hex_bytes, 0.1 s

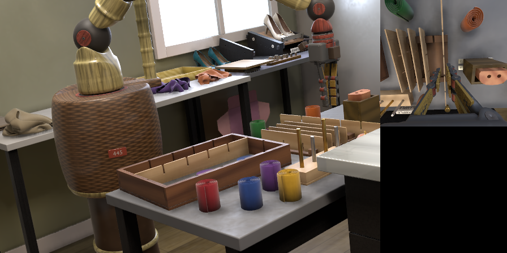R 373 381 1749, 0 100 -1, 76 0 65, 14. Camera 498, -3 23 97, 99 14 0

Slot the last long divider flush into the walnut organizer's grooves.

7FE7FE827800800800E5B
